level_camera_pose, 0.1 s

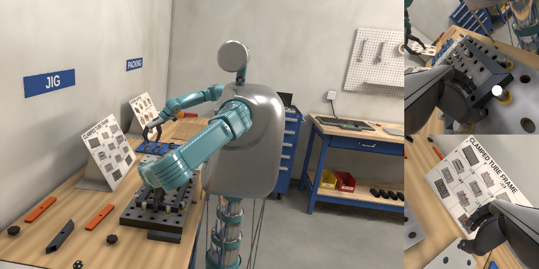R -219 565 1579, 0 100 0, -97 0 -23, 30, tips 15 24 124, 24 70 125, 7 70 125. L -120 676 1113, -1 100 1, -12 1 -99, 46, tips 15 -16 124, 24 -77 126, 7 -77 126. Base. Camera 733, 3 30 95, 100 -10 0
R445641645500600500403500477030t500500500i500500500m500500500 L470669528499600501488501401046t500500500i500500500m500500500 B500500500

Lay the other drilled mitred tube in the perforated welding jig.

Rt500499500 L470667528499600501488501401047t500501500
